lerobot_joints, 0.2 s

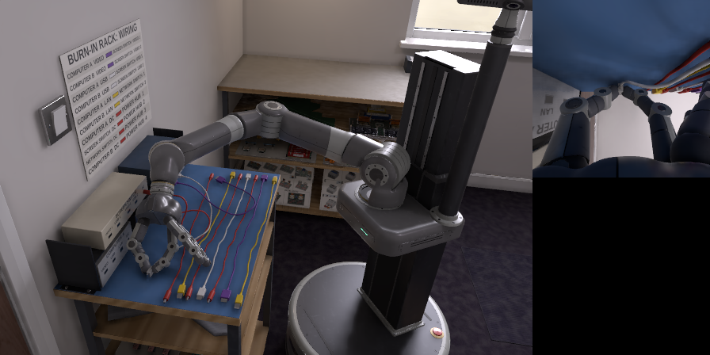R joints 58 82 89 86 -62 61 -151, 752 40 22, 32 69 -64, -88 47 6, 2, tips 0 -16 175, 30 127 155, 0 10 177, -30 126 156. Torso joints 535. Base. Camera 811 856 756, -34 -78 -52, -92 38 3
{"j1.pos": 57.8, "j2.pos": 81.8, "j3.pos": 89.2, "j4.pos": 86.1, "j5.pos": -62.5, "j6.pos": 60.9, "j7.pos": -151.2, "grip.pos": 2, "thumb_x.pos": 0.0, "thumb_y.pos": -15.6, "thumb_z.pos": 175.0, "index_x.pos": 30.3, "index_y.pos": 126.8, "index_z.pos": 154.7, "middle_x.pos": 0.0, "middle_y.pos": 10.0, "middle_z.pos": 177.5, "ring_x.pos": -30.3, "ring_y.pos": 126.0, "ring_z.pos": 155.6, "t1.pos": 534.7, "forward.pos": 0.0, "left.pos": 0.0, "turn_left.pos": 0.0}

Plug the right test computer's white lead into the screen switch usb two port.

{"j1.pos": 58.8, "j2.pos": 78.1, "j3.pos": 89.7, "j4.pos": 88.5, "j5.pos": -63.6, "j6.pos": 61.6, "j7.pos": -145.7, "grip.pos": 0, "thumb_x.pos": 0.0, "thumb_y.pos": 20.0, "thumb_z.pos": 153.6, "index_x.pos": 30.3, "index_y.pos": 126.5, "index_z.pos": 155.0, "middle_x.pos": 0.0, "middle_y.pos": -40.5, "middle_z.pos": 139.5, "ring_x.pos": -30.3, "ring_y.pos": 125.9, "ring_z.pos": 155.6, "t1.pos": 533.7, "forward.pos": 0.0, "left.pos": 0.0, "turn_left.pos": 0.0}
